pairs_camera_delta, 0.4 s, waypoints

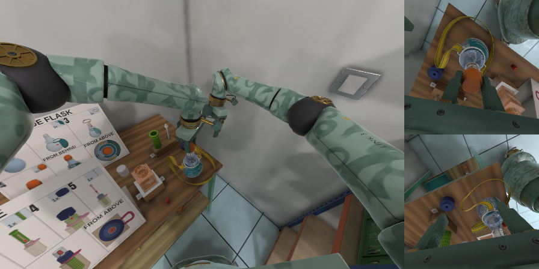R 31 -29 608, -21 78 58, 55 59 -59, 90. L -46 45 527, -7 69 72, -43 62 -65, 35. Base. Camera 1391, 0 -71 -71

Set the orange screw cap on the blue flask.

R: position x=+0 y=+0 z=+0 | L: position x=-3 y=+3 z=+5 rotation rx=-3.1 ry=+4.1 rz=-4.1 grip=-10
